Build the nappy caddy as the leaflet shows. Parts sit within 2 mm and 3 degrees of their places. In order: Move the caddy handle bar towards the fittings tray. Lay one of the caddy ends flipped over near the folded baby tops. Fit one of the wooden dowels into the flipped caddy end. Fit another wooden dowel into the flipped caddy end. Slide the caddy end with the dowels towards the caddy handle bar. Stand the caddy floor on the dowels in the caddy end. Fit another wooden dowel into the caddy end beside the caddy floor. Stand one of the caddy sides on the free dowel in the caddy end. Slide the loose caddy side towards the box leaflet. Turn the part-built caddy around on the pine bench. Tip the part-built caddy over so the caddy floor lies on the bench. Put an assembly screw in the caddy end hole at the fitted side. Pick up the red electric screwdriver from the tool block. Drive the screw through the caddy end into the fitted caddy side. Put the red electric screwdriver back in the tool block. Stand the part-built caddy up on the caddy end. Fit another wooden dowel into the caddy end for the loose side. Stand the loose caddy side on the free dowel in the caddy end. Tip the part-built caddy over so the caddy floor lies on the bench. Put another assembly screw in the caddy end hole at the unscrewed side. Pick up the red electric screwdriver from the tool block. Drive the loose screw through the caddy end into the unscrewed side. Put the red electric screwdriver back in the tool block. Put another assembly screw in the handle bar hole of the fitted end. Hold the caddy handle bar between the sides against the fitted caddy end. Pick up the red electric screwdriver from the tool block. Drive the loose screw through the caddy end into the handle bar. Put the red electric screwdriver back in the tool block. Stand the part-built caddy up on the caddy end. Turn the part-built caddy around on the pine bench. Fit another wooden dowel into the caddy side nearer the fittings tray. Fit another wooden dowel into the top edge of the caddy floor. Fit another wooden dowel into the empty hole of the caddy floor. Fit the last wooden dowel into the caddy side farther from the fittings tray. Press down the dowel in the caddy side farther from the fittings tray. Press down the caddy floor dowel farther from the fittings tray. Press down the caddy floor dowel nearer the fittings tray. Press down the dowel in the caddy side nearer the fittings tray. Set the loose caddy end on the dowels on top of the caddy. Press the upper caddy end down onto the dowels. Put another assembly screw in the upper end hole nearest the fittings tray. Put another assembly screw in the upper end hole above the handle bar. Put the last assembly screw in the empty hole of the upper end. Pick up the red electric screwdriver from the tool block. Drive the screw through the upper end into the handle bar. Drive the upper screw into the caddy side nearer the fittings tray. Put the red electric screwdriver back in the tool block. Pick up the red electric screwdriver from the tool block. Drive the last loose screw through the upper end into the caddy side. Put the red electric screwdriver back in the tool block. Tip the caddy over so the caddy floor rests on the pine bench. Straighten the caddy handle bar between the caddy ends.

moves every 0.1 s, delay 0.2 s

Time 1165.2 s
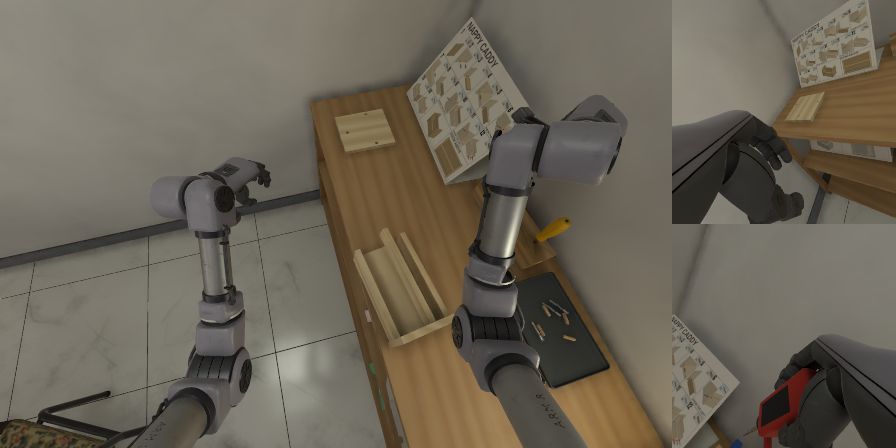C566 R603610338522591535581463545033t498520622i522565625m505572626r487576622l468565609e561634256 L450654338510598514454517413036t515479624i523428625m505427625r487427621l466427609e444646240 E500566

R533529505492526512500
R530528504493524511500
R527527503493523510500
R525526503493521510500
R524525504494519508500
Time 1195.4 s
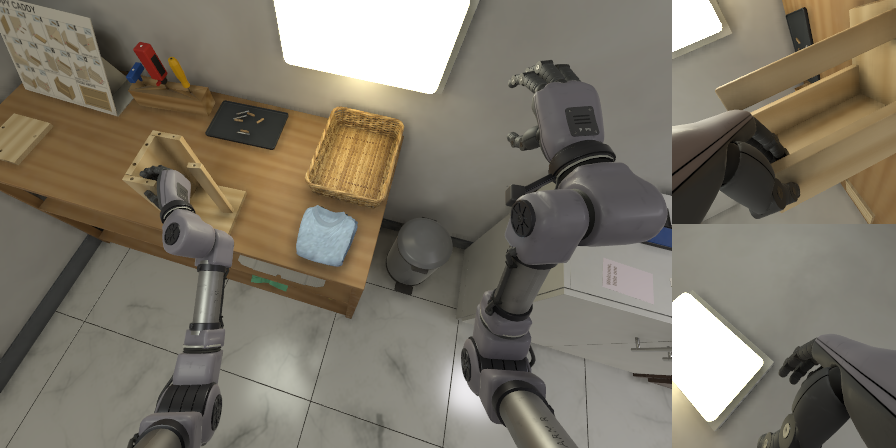C566 R571590336505568573492427568068t515505624i524588625m505589625r485589622l463588609e565643241 L388652340408526529469499405014t516468624i522439626m505440625r488440622l470444609e431651225 E500566

Lt500511501i501490500m500489500r499490500l497487500
Li501492500r499492500
Lt499504500m500496500l498491500
Ll499495500
hold
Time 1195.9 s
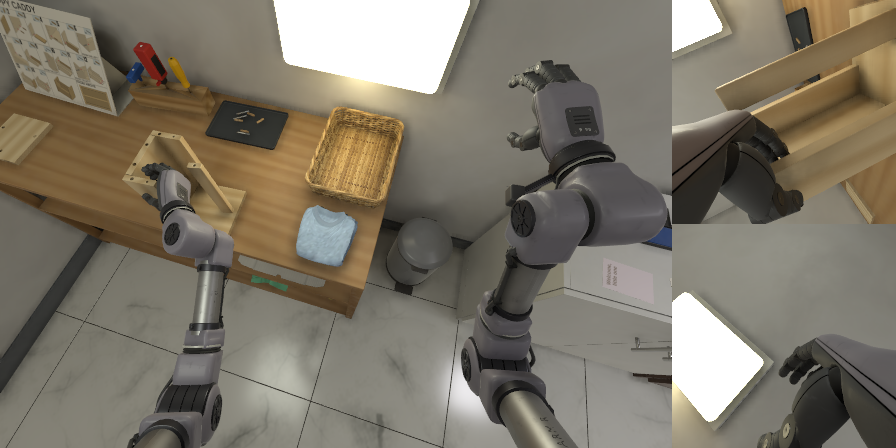C566 R571590336505568573492427568068t515505624i524588625m505589625r485589622l463588609e564643241 L388652340408526529469499405035t516478624i523429625m505428625r487429622l467431609e431651225 E500566

hold
hold
L510498497501500500500
L521496494
L529494492501500500500
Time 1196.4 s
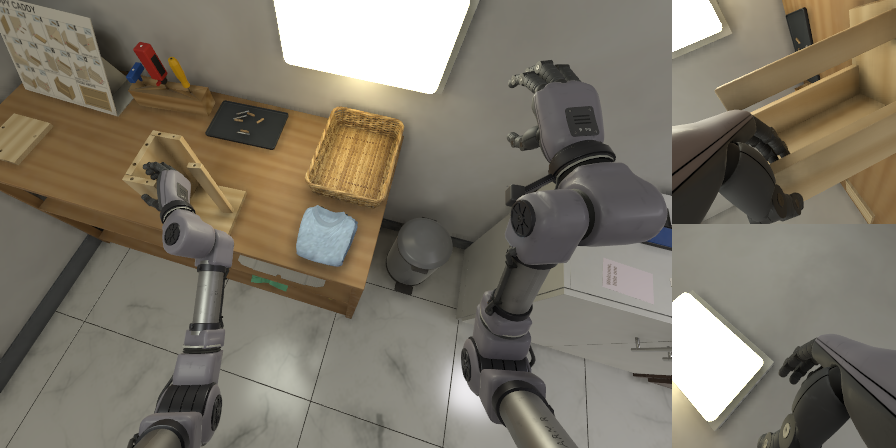C566 R571590336505568573492427568068t515505624i524588625m505589625r485589622l463588609e565643241 L389651339408526530469499405036t515479624i523428626m505428625r487428622l466427609e432651224 E500566

L528493492
L522493494501500500500
L516496495
L509498497
hold
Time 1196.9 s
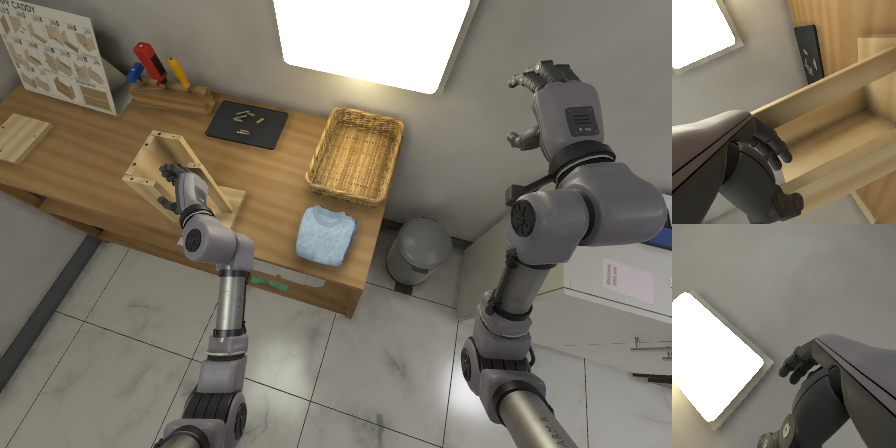C566 R571590336505568573492427568068t515505624i524588625m505589625r485589622l463588609e564643241 L401648336408526530469501405036t515479624i523428626m505428625r487428622l466427609e444652221 E500566

hold
hold
L501489504503495496500
L503477508506489491500
L504468514510483486500
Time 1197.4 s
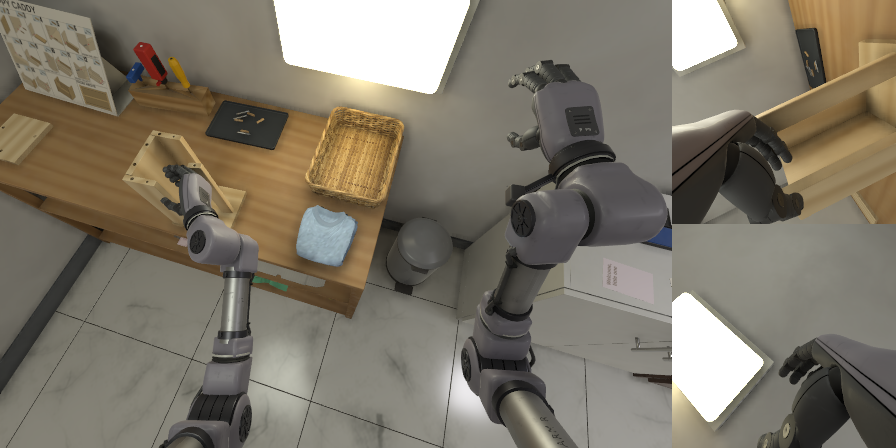C566 R571590336505568573492427568068t515505624i524588625m505589625r485589622l463588609e565643241 L402647335408527528471502404036t515479624i523428626m505428625r487428622l466427609e445652222 E500566

L503467515511480483500
L502467515512479482500
L502469515511479482500
L503473515511478483500
L502476514512478483500
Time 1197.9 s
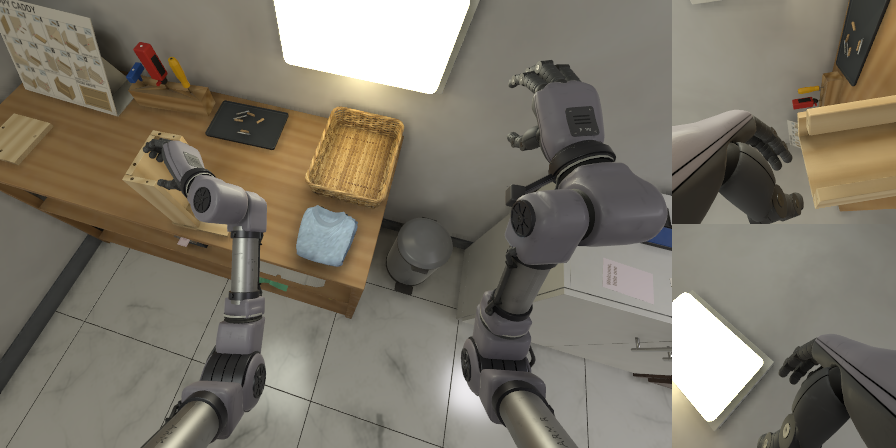C566 R571590336505568574492427568068t515505624i524588625m505589625r485589622l463588609e564643241 L404632342414550505508523403036t515479624i523427626m505428625r487428622l466427609e452643243 E500566

L502479514512479483500
L501482513511480483500
L501484513511479482500
L501487513512479482500
L500491513512479483500
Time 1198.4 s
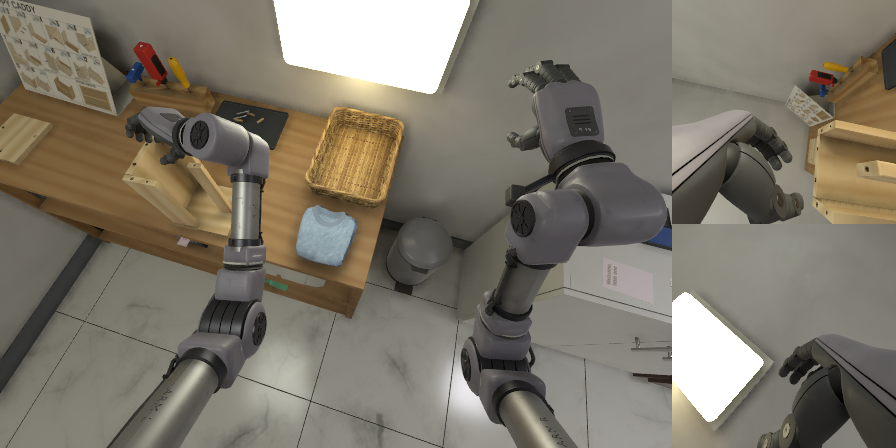C566 R571590336505568574492427568068t515505624i524588625m505589625r485589622l463588609e564643241 L406623348435575488551532420036t515479624i523427626m505428625r487428622l466427609e452629262 E500566

L500495513511479483500
L500498512511479482500
L500499512512479482500
L500503512512479482500
L501506511512479483500
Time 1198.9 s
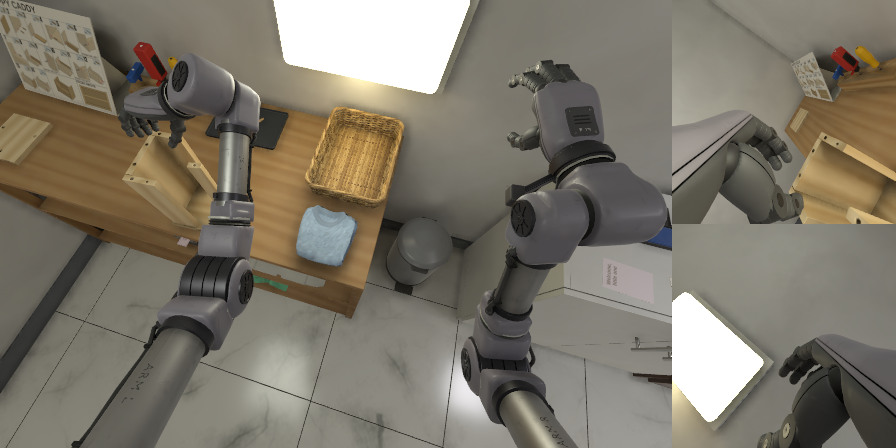C566 R571590336505568574492427568068t515505624i524588625m505589625r485589622l463588609e564643241 L407621354467593487585523452036t515479624i523427626m505428625r487428622l466427609e448614275 E500566

L501508510511481484500
L500510509510483486500
L500510507507487489500
L500509504505491492500
L500505502503495496500
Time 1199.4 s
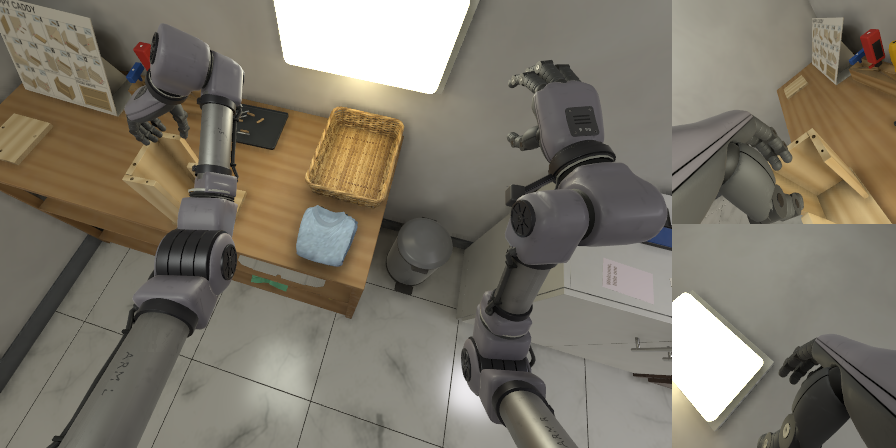C566 R571590336505568574492427568068t515505624i524588625m505589625r485589622l463588609e565643241 L409626360496600498599504485036t515479624i523427626m505428625r487428622l466427609e444606280 E500566

hold
hold
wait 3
B498507497
B494519493
B490534488
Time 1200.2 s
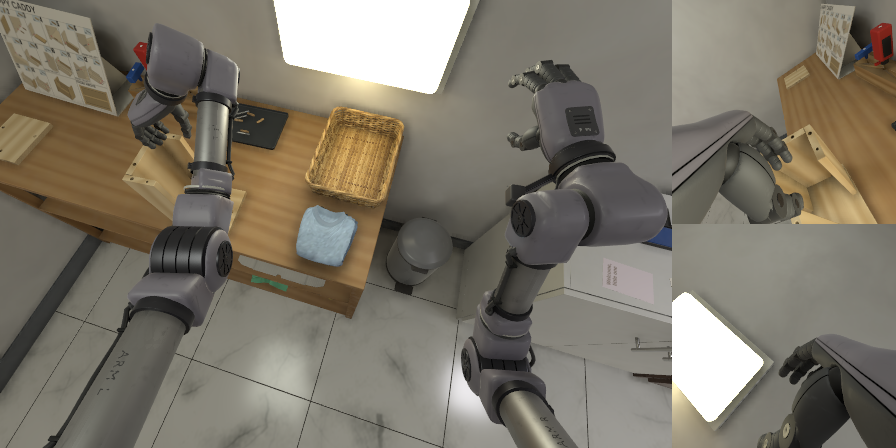C566 R571590336505568573492427568068t515505624i524588625m505589625r485589622l463588609e564643241 L409627360500600500599500489036t515479624i523427626m505428625r487428622l466427609e443605280 E500566

B487546483
B485555480
B483561478
B482564477
B484560478
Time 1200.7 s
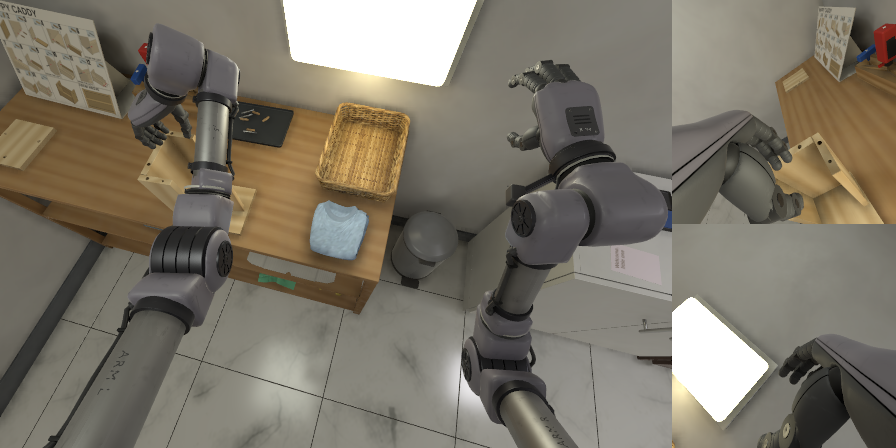C566 R571590336505568574492427568068t515505624i524588625m505589625r485589622l463588609e561643239 L409627360500600500599500489036t515479624i523427626m505428625r487428622l466427609e441605280 E500566

B485554479
B488544483
B490533488
B495519493
hold
